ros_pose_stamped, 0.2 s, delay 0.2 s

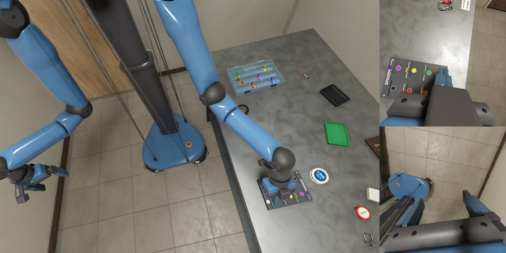R 380 -429 121, 0 0 -100, 36 -93 0, 94. L 643 449 77, 51 0 -86, 1 -100 0, 0. Base. Camera 624 195 817, -45 0 -89, 20 98 -10
right_pose: {position: {x: 0.3799, y: -0.4288, z: 0.1213}, orientation: {x: 0.983, y: 0.183, z: 0.002, w: 0.001}}
right_gripper: {position: 0.0940}
left_pose: {position: {x: 0.6429, y: 0.4495, z: 0.0769}, orientation: {x: -0.964, y: -0.003, z: -0.266, w: 0.001}}
left_gripper: {position: 0.0003}
base: {forward: 0.0000, left: 0.0000, turn_left: 0.000}

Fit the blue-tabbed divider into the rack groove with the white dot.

right_pose: {position: {x: 0.3798, y: -0.4286, z: 0.1215}, orientation: {x: 0.983, y: 0.183, z: 0.002, w: 0.001}}
left_pose: {position: {x: 0.6426, y: 0.4495, z: 0.0729}, orientation: {x: -0.964, y: -0.007, z: -0.266, w: 0.002}}
left_gripper: {position: 0.0002}
